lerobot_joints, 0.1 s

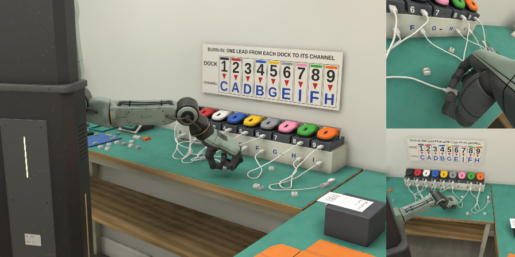R joints 77 -3 95 15 -54 1, 268 -447 16, 26 6 -96, 23 -97 0, 0, tips 22 42 128, 25 70 131, 8 53 77, -14 51 68. Torso joints 735. Base. Camera -1298 -672 552, 95 20 -24, 21 -98 0
{"j1.pos": 76.6, "j2.pos": -3.2, "j3.pos": 94.5, "j4.pos": 15.0, "j5.pos": -54.5, "j6.pos": 1.0, "grip.pos": 0, "thumb_x.pos": 22.4, "thumb_y.pos": 41.9, "thumb_z.pos": 128.2, "index_x.pos": 25.5, "index_y.pos": 69.5, "index_z.pos": 130.8, "middle_x.pos": 8.3, "middle_y.pos": 53.0, "middle_z.pos": 77.0, "ring_x.pos": -13.6, "ring_y.pos": 50.8, "ring_z.pos": 68.4, "t1.pos": 735.5, "forward.pos": 0.0, "left.pos": 0.0, "turn_left.pos": 0.0}

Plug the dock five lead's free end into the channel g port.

{"j1.pos": 79.7, "j2.pos": -1.1, "j3.pos": 92.3, "j4.pos": 22.7, "j5.pos": -58.0, "j6.pos": -12.3, "grip.pos": 0, "thumb_x.pos": 23.5, "thumb_y.pos": 52.3, "thumb_z.pos": 123.6, "index_x.pos": 26.8, "index_y.pos": 58.6, "index_z.pos": 124.9, "middle_x.pos": 8.3, "middle_y.pos": 52.9, "middle_z.pos": 77.0, "ring_x.pos": -13.6, "ring_y.pos": 50.6, "ring_z.pos": 68.4, "t1.pos": 735.5, "forward.pos": 0.0, "left.pos": 0.0, "turn_left.pos": 0.0}
